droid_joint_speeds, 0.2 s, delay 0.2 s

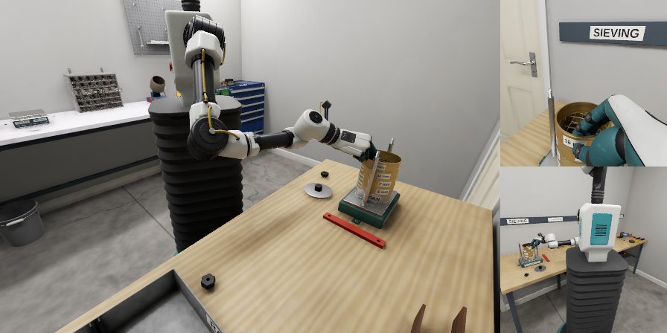R joints -16 42 108 -14 -41 103, 466 -443 189, 65 15 -75, 53 -80 30, 3, tips 14 35 124, 24 52 126, 6 53 125, -10 43 56, -22 42 51. Torso joints 457. Base. Camera -82 -977 484, 25 86 -45, 96 -28 0

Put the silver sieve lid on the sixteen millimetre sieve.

[-0.07, 0.30, 0.24, 0.15, -0.22, 0.15, 0.52, 0.003, -0.014, 0.000, -0.001, 0.027, 0.001, 0.000, 0.034, 0.000, 0.000, -0.001, 0.017, 0.000, 0.000, 0.008, 0.000, 0.000, 0.000, 0.00]
